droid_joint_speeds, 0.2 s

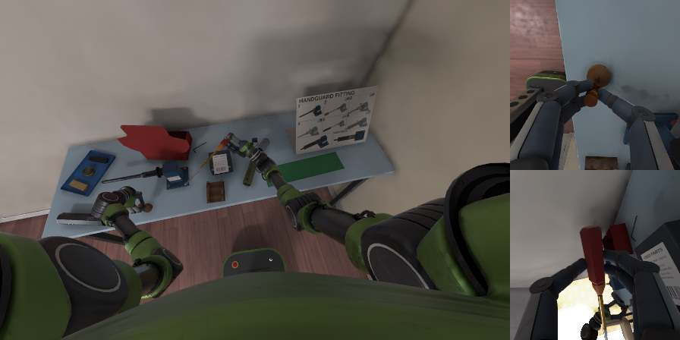R joints -13 20 42 147 -67 37, 668 59 210, 62 76 -18, -16 -10 -98, 19, tips 0 -18 144, 12 18 146, -12 18 146. L joints 44 4 83 31 -61 127, 442 506 68, 0 0 -100, 100 0 0, 3, tips 0 11 143, 12 -11 146, -12 -9 146. Torso joints 835. Base. Camera 98 -6 961, 47 -6 -88, -12 -99 0

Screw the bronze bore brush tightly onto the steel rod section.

[0.00, 0.00, 0.00, 0.00, 0.00, 0.00, 0.97, 0.000, 0.000, 0.000, 0.000, 0.000, 0.000, 0.000, 0.000, 0.000, 0.00, -0.02, 0.15, -0.04, -0.11, 0.07, 1.00, 0.000, 0.000, 0.000, 0.000, 0.000, 0.000, 0.000, 0.000, 0.000, 0.000, 0.000, 0.000, 0.00]
